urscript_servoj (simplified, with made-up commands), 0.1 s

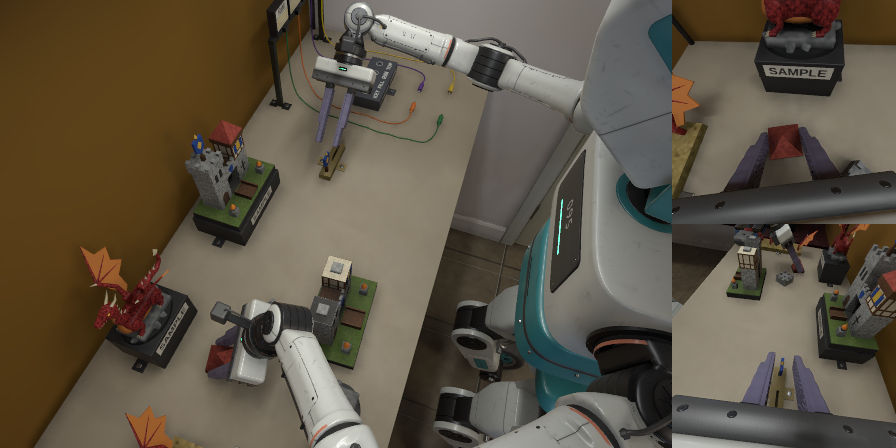R joints 67 38 -43 55 -79 94 -76, 591 -225 950, 3 72 -70, 100 -4 0, 29. L joints 101 41 -122 93 -121 53 81, 635 278 858, 56 13 -82, 22 -97 0, 49. Torso joints 336. Base. Camera 349 446 1715, 17 -51 -84, -95 -31 0
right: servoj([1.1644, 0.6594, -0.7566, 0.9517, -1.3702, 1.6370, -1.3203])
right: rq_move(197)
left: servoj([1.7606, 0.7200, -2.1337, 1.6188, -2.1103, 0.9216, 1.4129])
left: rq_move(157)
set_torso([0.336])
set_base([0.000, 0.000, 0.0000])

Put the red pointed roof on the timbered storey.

left: servoj([1.7663, 0.7224, -2.1315, 1.6220, -2.1048, 0.9257, 1.4083])
left: rq_move(176)
